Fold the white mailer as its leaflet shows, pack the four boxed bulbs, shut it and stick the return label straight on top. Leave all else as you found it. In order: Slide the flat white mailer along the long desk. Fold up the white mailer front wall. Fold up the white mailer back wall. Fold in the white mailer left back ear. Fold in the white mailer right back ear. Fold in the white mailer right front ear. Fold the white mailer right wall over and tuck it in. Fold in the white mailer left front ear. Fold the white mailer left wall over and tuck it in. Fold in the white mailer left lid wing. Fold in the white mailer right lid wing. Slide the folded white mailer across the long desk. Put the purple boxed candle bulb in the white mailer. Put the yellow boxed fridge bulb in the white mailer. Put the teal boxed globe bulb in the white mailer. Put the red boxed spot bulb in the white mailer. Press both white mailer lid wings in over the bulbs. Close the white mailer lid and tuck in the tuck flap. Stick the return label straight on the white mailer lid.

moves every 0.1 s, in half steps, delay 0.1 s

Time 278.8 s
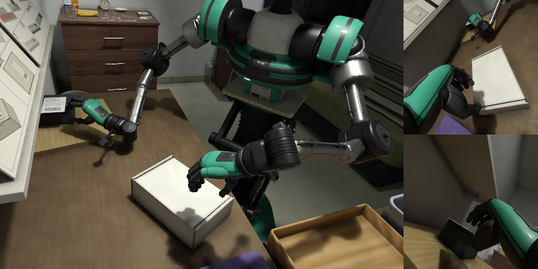C534 R400638459414542530461409514026t515526624i521567625m504568625r487568622l472570610e463604517 L520620364493599510590511457042t515482624i521425626m504425625r487424622l472423609e613593387

R459498512
R463500511
R465498512
R468498511
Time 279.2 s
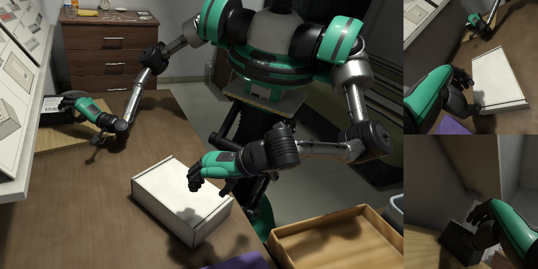C534 R391638462414541530461409514026t515526624i521567625m504568625r487568622l472570610e462603518 L520620364493599510590511457042t515482625i521425626m504425625r487424622l472423609e613593387

R480498507
hold
hold
hold
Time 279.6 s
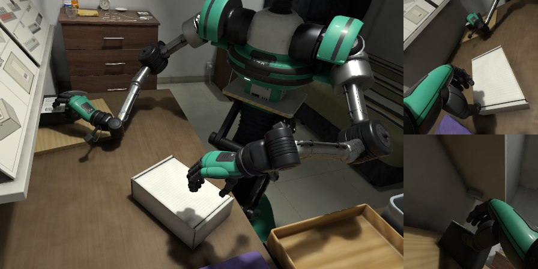C534 R387638463414541530461409514026t515526624i521567625m504568625r487568622l472570610e462602518 L521620364493599510590511457042t515482624i521425626m504425625r487424622l472423609e613593387

hold
Rt500503500i500497500m500497500r500497500l500497500 Lt500497500i500503500m500503500r500503500l500503500
Rt500505500i500495500m500495500r500495500l500494500 Lt500491500i500509500m500508500r500509500l500509500
Rt500505500i500495500m500495500r500495500 Lt500488500i500512500m500512500r500512500l500512500
Rt500504500i500495500m500495500r500495500l500494500 Lt500497500i500502500m500501500r500506500l500506500
Rt500504500i500495500m500495500r500495500l500494500 Lt500493498i500504499m500502499r500505500l500505500
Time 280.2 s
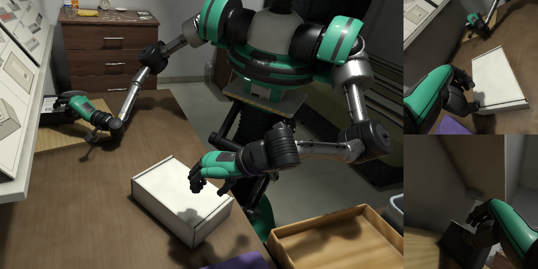C534 R387638463414541530461409514015t515531624i521562625m504562625r487563622l472564610e462602518 L520620364493599510590511457023t515472625i521435626m504434625r487435622l472433609e613593387

Rt500504500i500495500m500495500r500495500l500494500 Lt500497500i500503500m500504500l500502500
Rt500504500i500495500m500495500r500495500l500493500 Lt500497500i500503500m500503500
Rt500504500i500495500m500495500r500495500l500494500 Lt500496499i500504499m500502500
Rt500504500i500494500m500494500r500495500l500495499 Lt500501500i500501500
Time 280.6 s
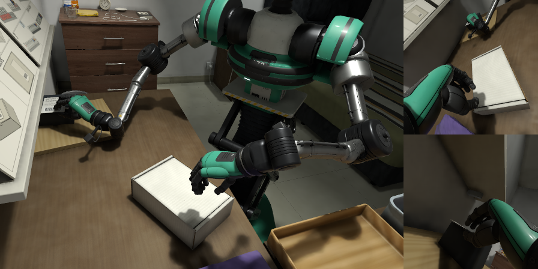C534 R387638463414541530461409514005t515536624i521556626m504556626r487556622l472556610e462602518 L520620364493599510590511457017t515469624i521437625m504436625r487437622l472435609e613593387

Rt500504500i500495500m500495500r500495500 Lt500497500i500502500m500502500
Rt500505500r500496500 Lt500501501i500499500
R499500502t500503499i500498499m500499499r500494500l500496500 Lt500498500i500501500m500501500
Rt500507497i499496498m500498498 Lt500501500i500499500m500501500
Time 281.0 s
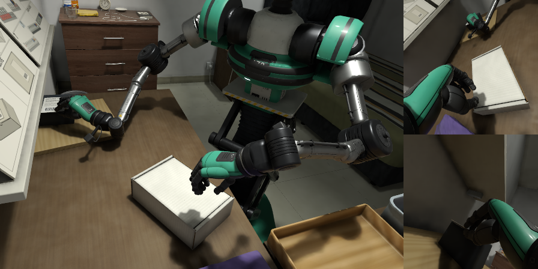C534 R388638463414541530461409514000t515538625i521552626m504553626r487552622l472553609e462602518 L521620364493599510590511457015t515468624i521438625m504437625r487437622l472435609e613593387

Rt501511495i499494497m500496497r501498499
Rt501512495i499493497m500497498r501498499
Rl500499500
Rt500511497r500499499
